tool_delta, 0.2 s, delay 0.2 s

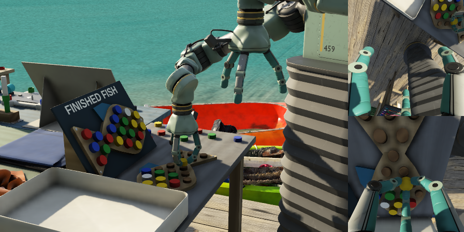R 20 547 1311, 0 100 0, 57 0 -82, 23, tips 0 -18 146, 17 10 146, -17 10 146. L 169 261 1040, 0 100 0, -58 0 81, 142, tips 0 82 147, 71 -41 147, -71 -41 147. Base. Camera 601, 0 30 95, 100 1 0

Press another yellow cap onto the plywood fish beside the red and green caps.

R470565505500500495485t500523487i472483480m528484480 L500500500 B500500500
